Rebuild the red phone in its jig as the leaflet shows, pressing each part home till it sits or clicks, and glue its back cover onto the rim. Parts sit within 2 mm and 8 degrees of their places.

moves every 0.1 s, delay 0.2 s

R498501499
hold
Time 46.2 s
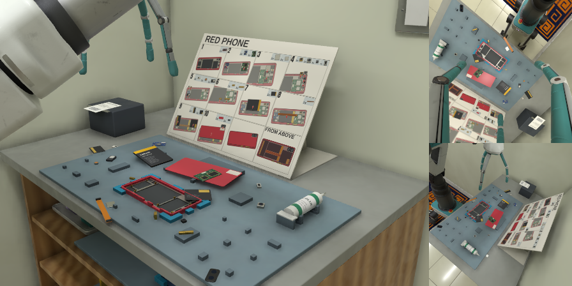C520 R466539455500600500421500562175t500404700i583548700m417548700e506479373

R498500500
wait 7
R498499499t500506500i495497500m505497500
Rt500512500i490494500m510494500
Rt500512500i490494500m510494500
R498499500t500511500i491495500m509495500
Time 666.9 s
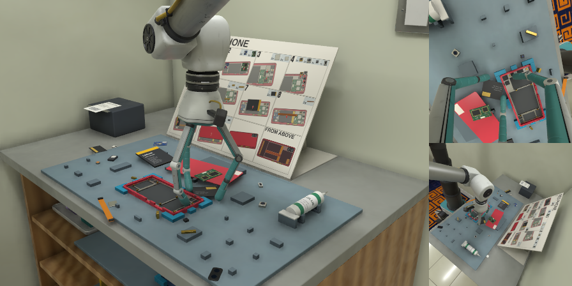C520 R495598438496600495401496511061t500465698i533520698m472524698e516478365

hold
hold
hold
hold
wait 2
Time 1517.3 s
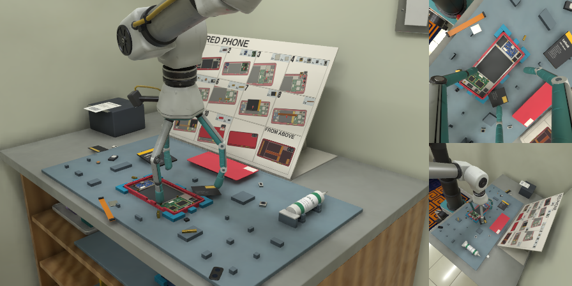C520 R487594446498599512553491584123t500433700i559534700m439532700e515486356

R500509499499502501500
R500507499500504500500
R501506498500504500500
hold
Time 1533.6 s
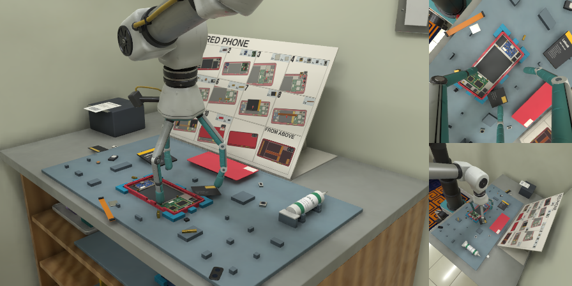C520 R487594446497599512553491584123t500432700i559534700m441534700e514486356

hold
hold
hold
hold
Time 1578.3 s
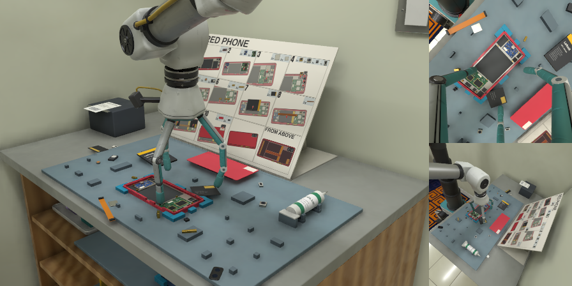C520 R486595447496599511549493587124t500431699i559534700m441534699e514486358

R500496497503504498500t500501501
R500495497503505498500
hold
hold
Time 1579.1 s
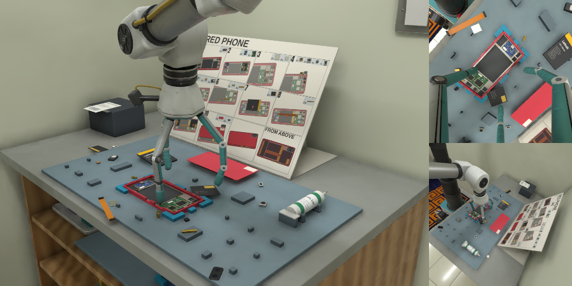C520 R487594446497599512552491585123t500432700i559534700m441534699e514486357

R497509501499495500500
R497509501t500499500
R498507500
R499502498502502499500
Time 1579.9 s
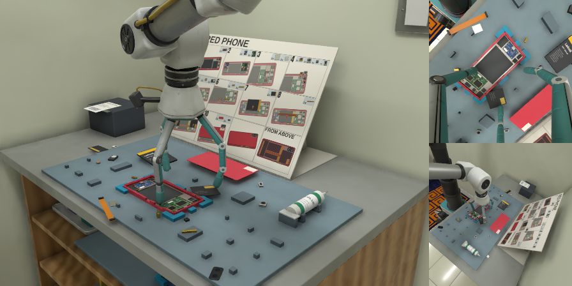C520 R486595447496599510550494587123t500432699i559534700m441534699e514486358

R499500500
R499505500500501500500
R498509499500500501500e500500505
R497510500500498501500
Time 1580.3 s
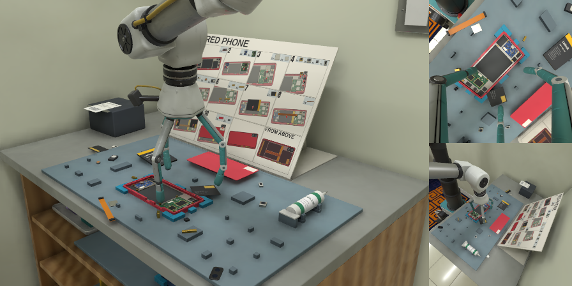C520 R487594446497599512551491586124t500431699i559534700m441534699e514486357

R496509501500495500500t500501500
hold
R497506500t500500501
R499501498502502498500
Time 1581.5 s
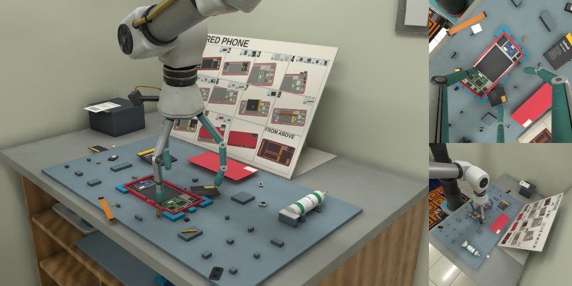C520 R487594446497599511551491585123t500432700i559534700m441534699e515486357

R496509501500495501500
Rt500500501
R497506500501498499500
R498501498502502498500
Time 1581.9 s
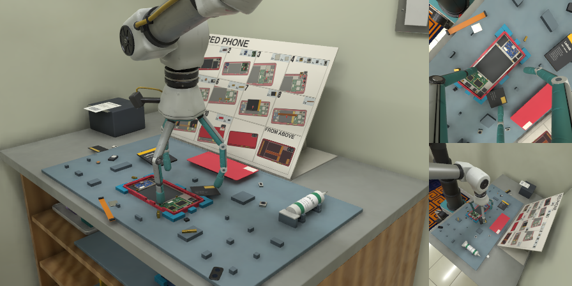C520 R486595446496599510549493587124t500431699i559534700m441534699e514486358

R500496497502505498500
Rt500500501
R499496499502503498500
hold
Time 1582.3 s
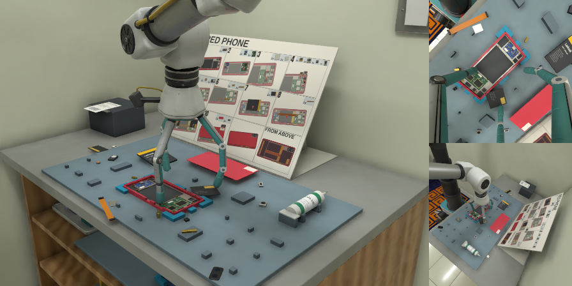C520 R486595446496599510549493587123t500432699i559534700m441534699e514486358

R498500500
R499505500500500500500
R499509500
R498509500500497501500
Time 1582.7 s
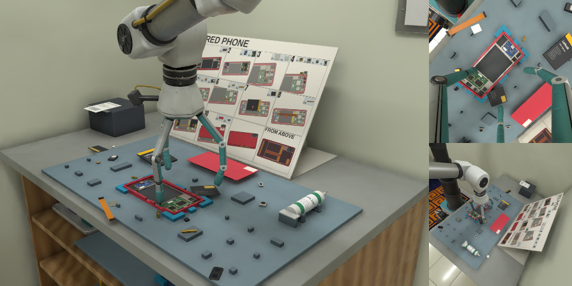C520 R487594446498599512551491585124t500431700i559534700m441534699e514486357

R497509501500495500500
Rt500501500
R497508500
hold
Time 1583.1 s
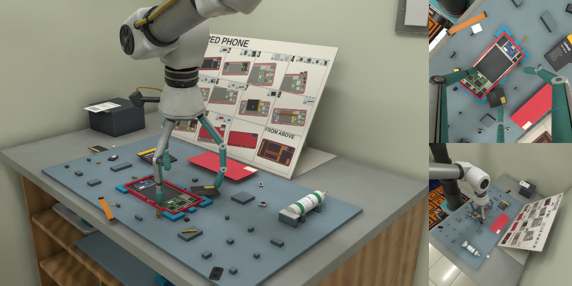C520 R486595447496599510549493587124t500431699i559534700m441534699e514486358

hold
R499501498503502498500
R500496497503505498500
R500495497
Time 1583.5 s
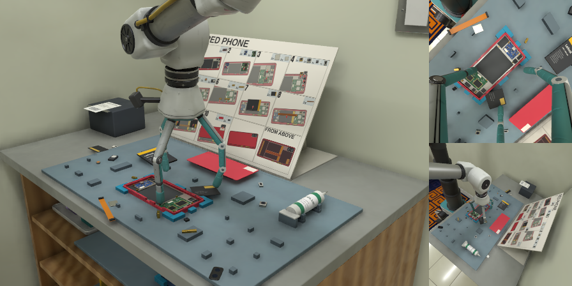C520 R486595447495599509548494588124t500431699i559534700m441534699e514486359

hold
hold
R499501500
R499505500t500499500
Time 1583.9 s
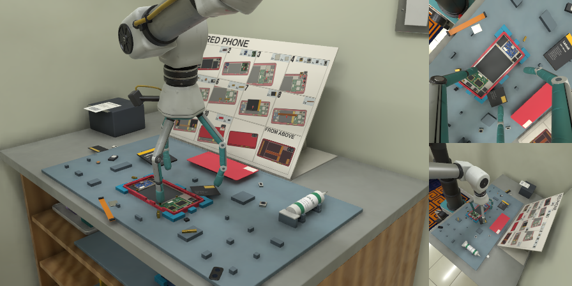C520 R487594446497599511551492585123t500432700i559534700m441534699e514486357

R499509500
R497510500499497500500
R496509500499495500500
Re500500507
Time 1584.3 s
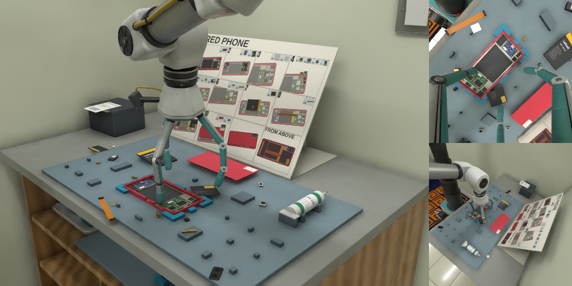C520 R487594446497599512551491585124t500431699i559534700m441534699e514486357

R497507499
R499502498502502499500t500500501
R500497497503505498500
R500496497
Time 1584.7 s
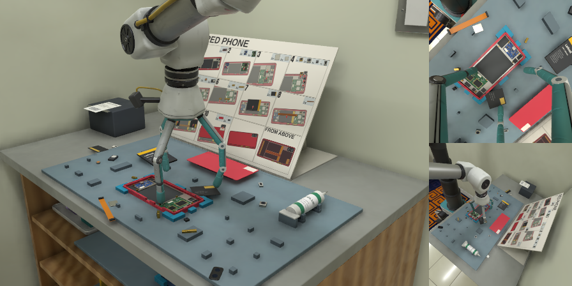C520 R486595447496599509548494588124t500432699i559534700m441534699e514486359

Rt500499500
hold
hold
R499504500500500500500
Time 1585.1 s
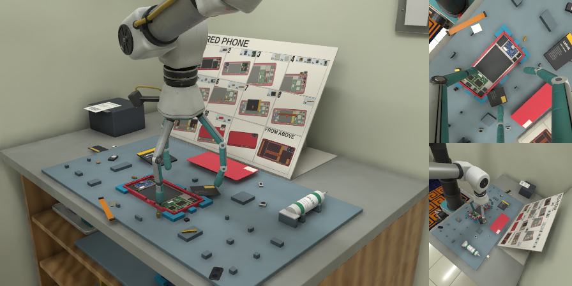C520 R487594446497599511551492586124t500432700i559534700m441534699e515486357

R498508500
R497510500499498501500
R496509501500496501500
R496508501500496500500
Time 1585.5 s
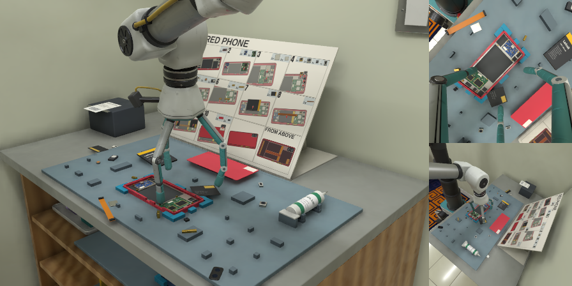C520 R487594446497599512551491585124t500431699i559534700m441534699e515486357

R497507500
R498502498502501498500
R500497497503504498500t500501501
R500496497503505498500
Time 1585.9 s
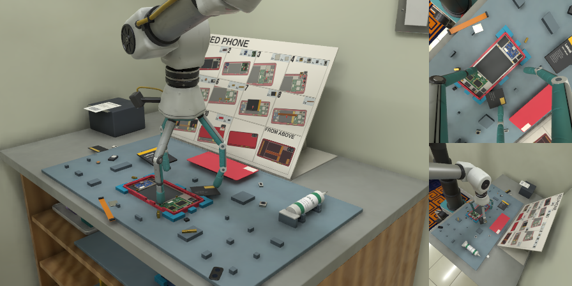C520 R486595447495599509548494588124t500431699i559534700m441534699e514486359

hold
hold
hold
R498504500500500500500t500499499
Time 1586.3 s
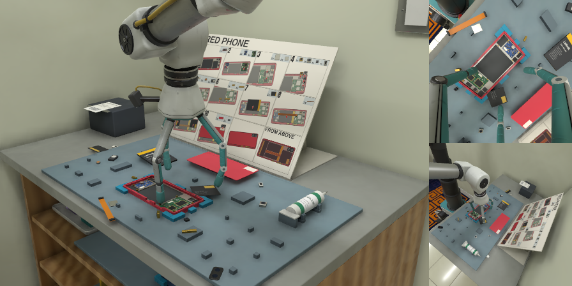C520 R487594446497599511551492585123t500432700i559534700m441534699e515486357

R498508500
R497509501499497500500
R497509501500495500500
R497508501t500500501
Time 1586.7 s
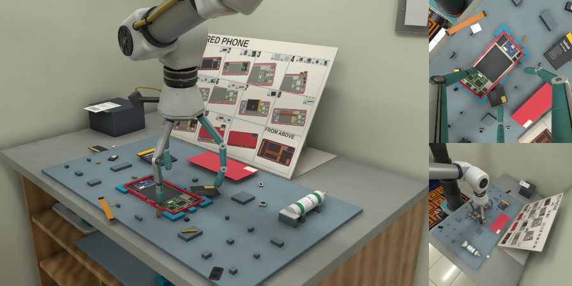C520 R487595446497599512551491585124t500432699i559534700m441534699e514486357

R498506499
R499501498502502499500
R500497497502504498500
R500496497502504498500
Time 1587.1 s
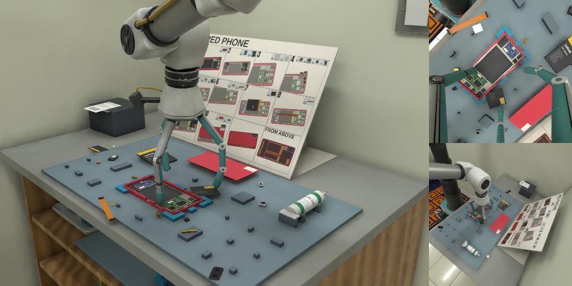C520 R486595447495599510548494588124t500431699i559534700m441534699e514486359

Rt500500501
hold
Rt500500499
R499505500t500500499
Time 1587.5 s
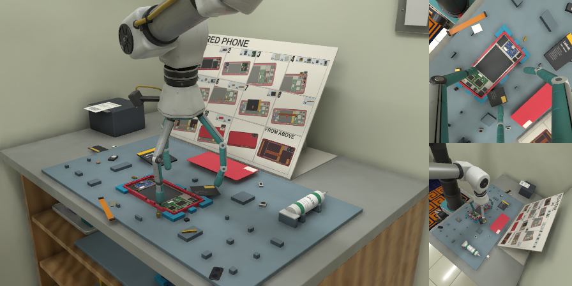C520 R487594446497599511551492586124t500432700i559534700m441534699e514486357

R499509500500500500500
R497510501500498500500
R496509501500496500500
R496508501500496500500
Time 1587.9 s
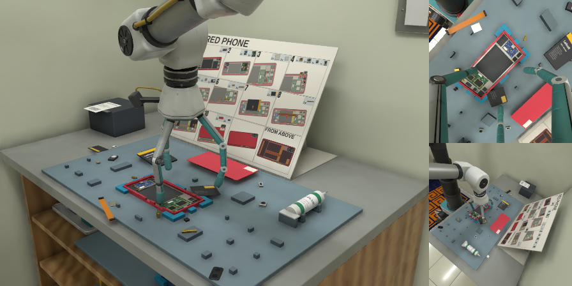C520 R487595446497599512551492586124t500431699i559534700m441534699e514486357

R497507500
R499501498502502499500e500499500
R500496497503505498500t500501501
R500495497
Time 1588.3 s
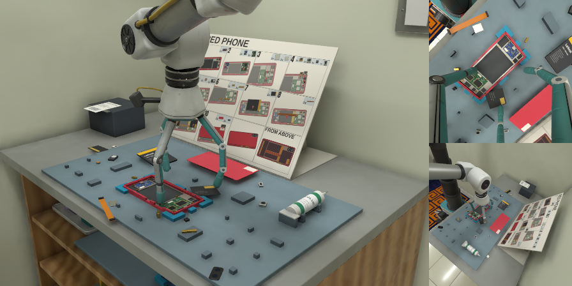C520 R486595447495599509548494588124t500431699i559534700m441534699e514486359

Rt500500501
hold
R498500500
R498505500500500500500t500500499
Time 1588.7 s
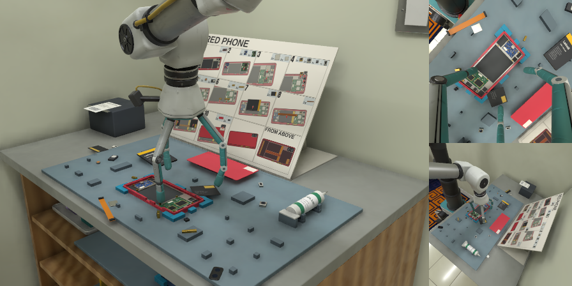C520 R487594446497599511551492586123t500432700i559534700m441534699e515486357

R498509500
R497510501499498500500
R497509501500495500500
R497508501t500500501
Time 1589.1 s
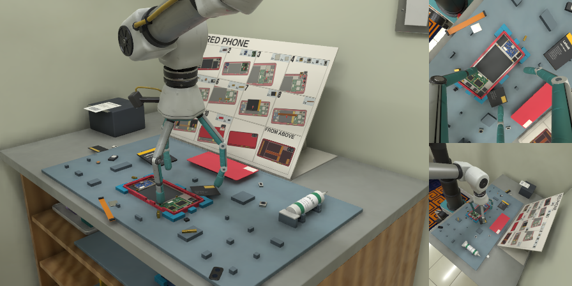C520 R487595446497599512551491585124t500432699i559534700m441534699e514486357

hold
hold
hold
R499501498502503498500t500500502
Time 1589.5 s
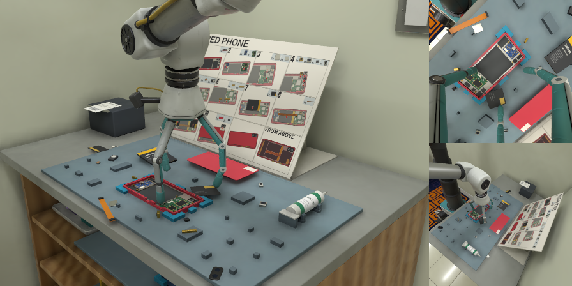C520 R486595447495599510548494588124t500431699i559534700m441534699e514486359

R500497497502505498500
R500496497
hold
Rt500500499
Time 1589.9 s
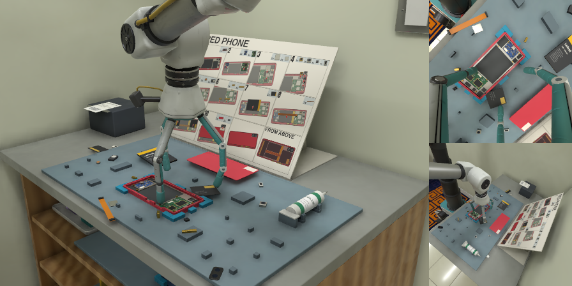C520 R486595447496599510550494587124t500432700i559534700m441534699e514486359

hold
R499504500
R499509500
R498510500500498500500
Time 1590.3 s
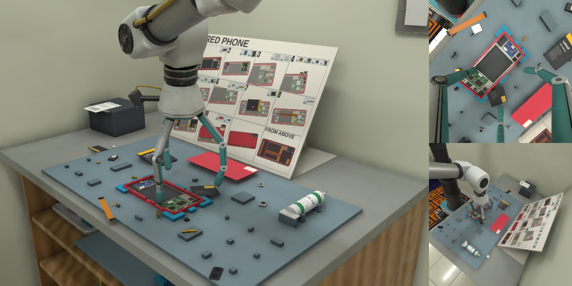C520 R487594446497599511551492586124t500432700i559534700m441534699e514486357

R496509501500496500500
R496508501500496500500
R497507500
R499502498502501498500t500501501
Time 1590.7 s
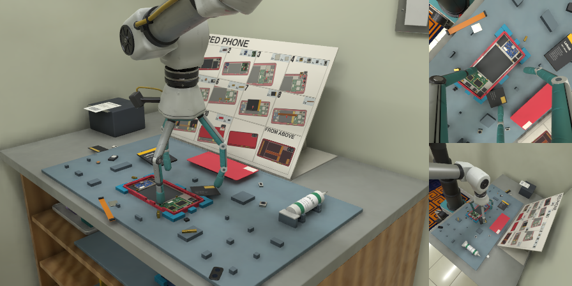C520 R486595447496599510550493587124t500431699i559534700m441534699e514486358

R500497497503504498500
R500496497503505498500
hold
hold
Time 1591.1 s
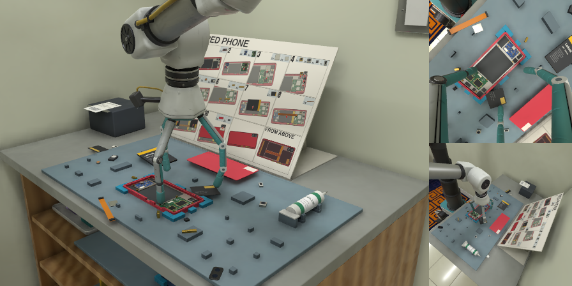C520 R486595446496599510549494587124t500432700i559534700m441534699e514486358

hold
R498504500
R498508499500499500500
R497510500499497500500
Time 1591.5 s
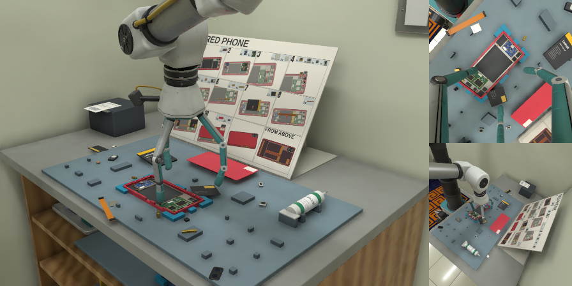C520 R487594446497599512552491585123t500432700i559534700m441534699e514486357

R496509501500495500500
R497509501t500499500e500500507
R498507499e500500503
R499502498502502499500
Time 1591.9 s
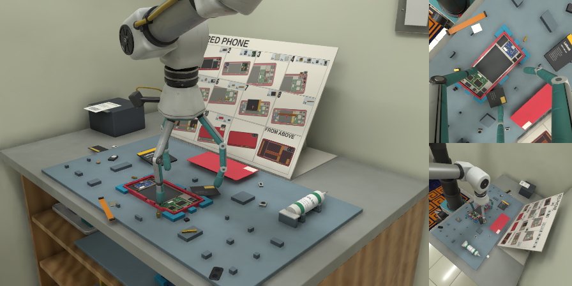C520 R486595447496599510549493587123t500432700i559534700m441534699e514486358

R500497496502504498500
R500496497502504498500
hold
hold
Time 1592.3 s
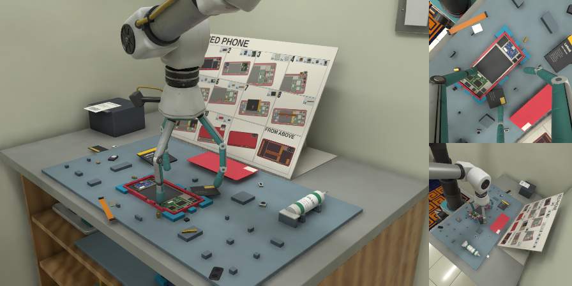C520 R486595447496599510550493587123t500432700i559534700m441534699e515485358

hold
R499505499
R498509499500500500500
R497510500500498500500
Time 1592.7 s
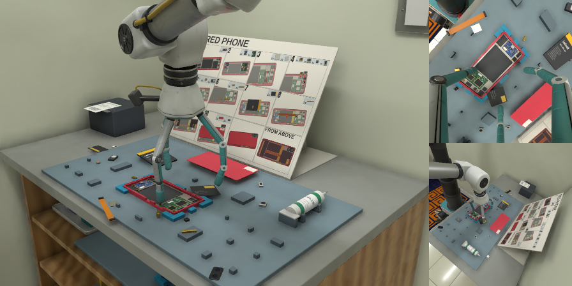C520 R487594446497599511551492586124t500431700i559534700m441534699e515485357

R496509501500496500500
R496508501500496500500
R497507500
R499502499502502499500
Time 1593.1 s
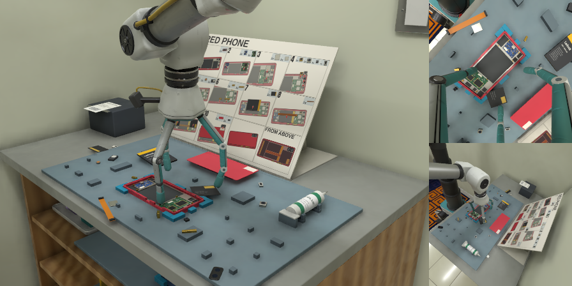C520 R487595446496599510549493587124t500431699i559534700m441534699e514486358

R500497497503505498500
R500496497
R499496498
hold
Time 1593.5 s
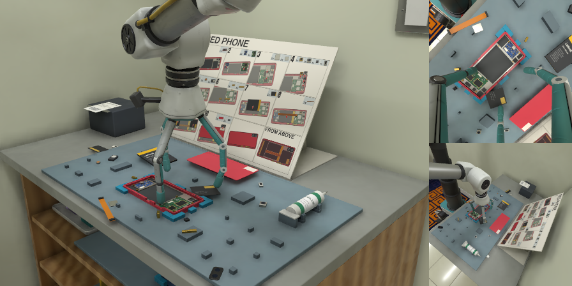C520 R487595446496599510550494587124t500431699i559534700m441534699e515486358

R498500500
R498505500500500500500
R498509500
R498509501499497500500
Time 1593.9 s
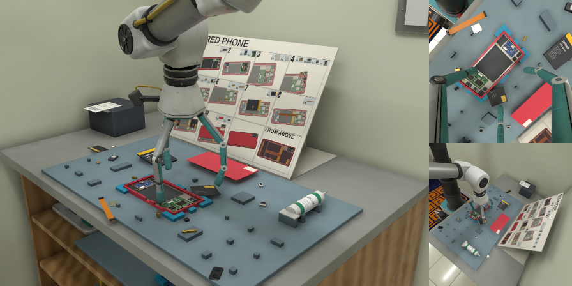C520 R487594446497599512551491585124t500431700i559534700m441534699e515486357

R497509501500495500500
R497508501
hold
R499502498502502498500t500501501
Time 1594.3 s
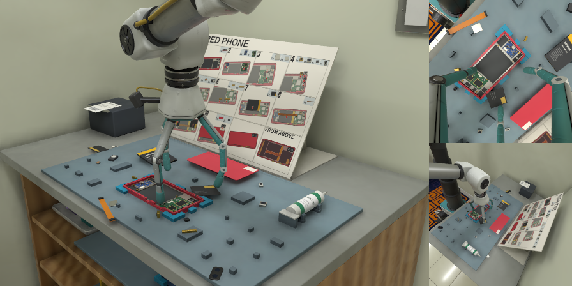C520 R486595447496599510549493587124t500431699i559534700m441534699e514486358

R500497497502505498500t500502501
R500496497
hold
hold
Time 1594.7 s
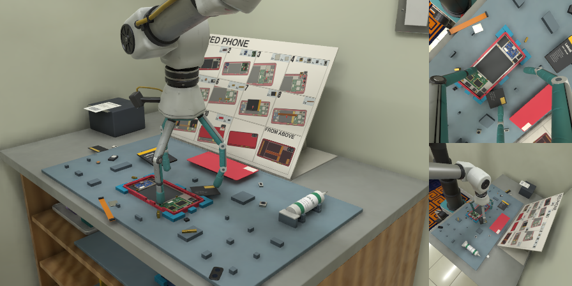C520 R486595446496599510549494587124t500431700i559534700m441534699e514486358

Rt500499500
R499504500
R499509500
R497510501500498500500
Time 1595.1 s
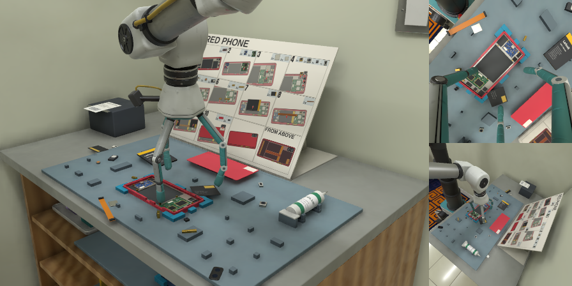C520 R487594446497599511551492585123t500432700i559534700m441534699e514486357

R496509501500495500500
hold
hold
Rt500501500
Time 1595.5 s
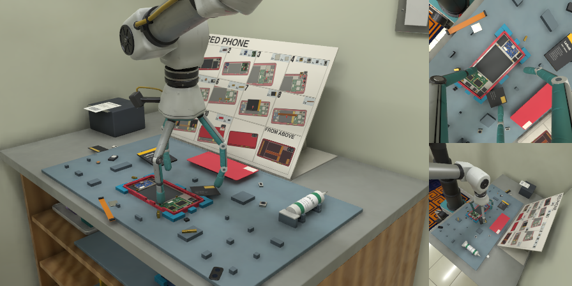C520 R487595447496599510549493587124t500431699i559534700m441534699e514486358

hold
hold
hold
R499501498502503498500t500501501
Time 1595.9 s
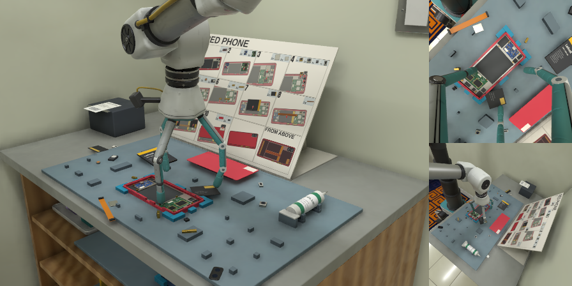C520 R486595447495599509547494588124t500431699i559534700m441534699e514486359

R500496497503505498500e501497495
R500495497t500500501
Rt500500501
R499499499501501499500
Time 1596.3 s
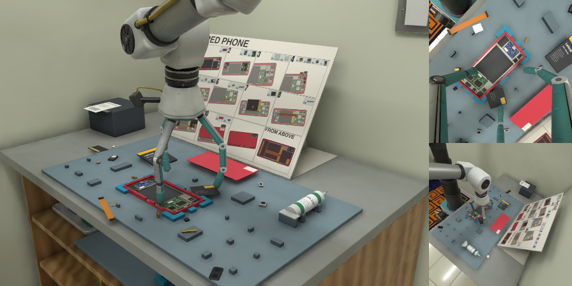C520 R486595446496599509550494587123t500432699i559534700m441534699e514486358

Rt500500499
R498505500t500500499
R498509500500500500500
R497510500500497501500
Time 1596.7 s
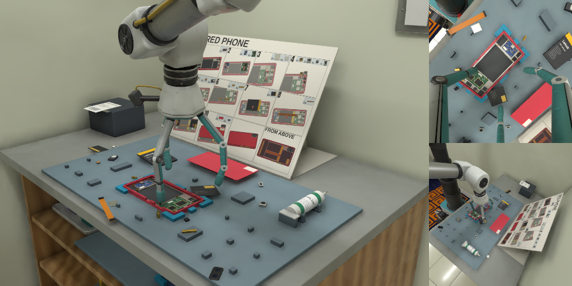C520 R487594446497599512551491585123t500432700i559534700m441534699e515485357

R496509501500495501500
Rt500499501
R497507500501498499500
R499501498502502498500
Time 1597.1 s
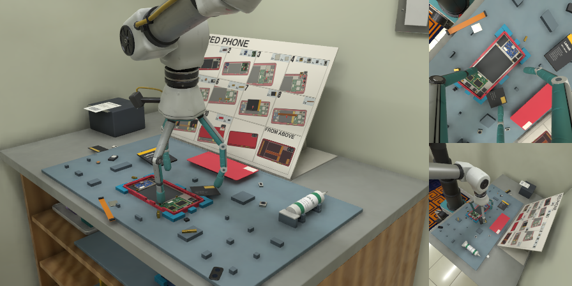C520 R486595447496599511549493587123t500432699i559534700m441534699e515486358

R500497496502505498500
R500496497
hold
hold
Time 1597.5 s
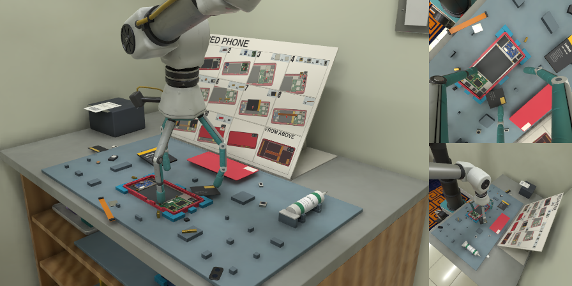C520 R486595447496599510549493587123t500432700i559534700m441534699e515486358

hold
R499504500
R499509500
R497510500500497500500
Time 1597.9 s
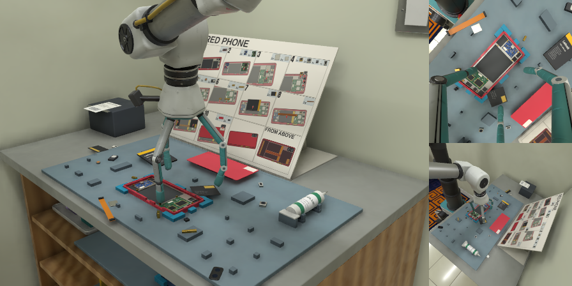C520 R487594446497599511551492585124t500431700i559534700m441534699e515486357

R496509501500495500500
Rt500501500
R498507500
R499502498502502498500t500501501
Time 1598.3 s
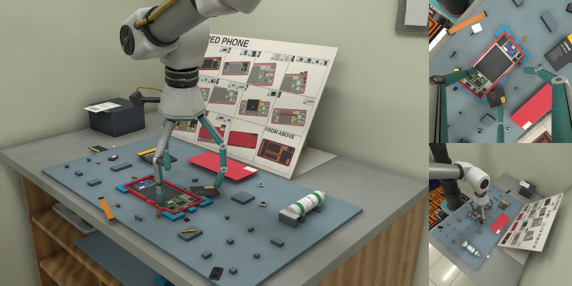C520 R486595447496599510549493587124t500431699i559534700m441534699e514486358

R500497497502505498500
R500496497
hold
R499498499
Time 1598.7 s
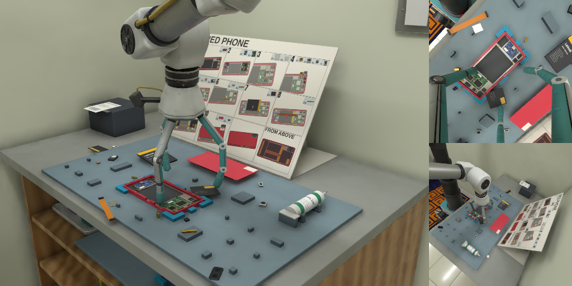C520 R486595446496599510549493587124t500432700i559534700m441534699e514486358

hold
R499504500
R498509500
R497510501500498500500
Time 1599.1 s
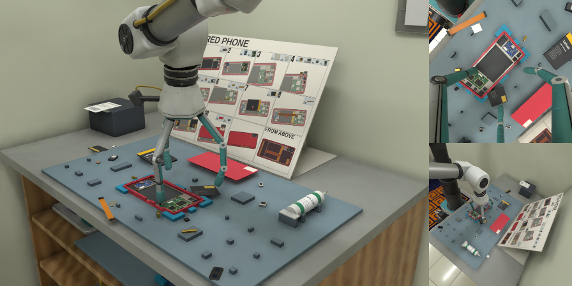C520 R487594446497599511551492585124t500432700i559534700m441534699e514486357

R496509501500496500500
R496509501500496500500
R497507500
R498502498502501499500
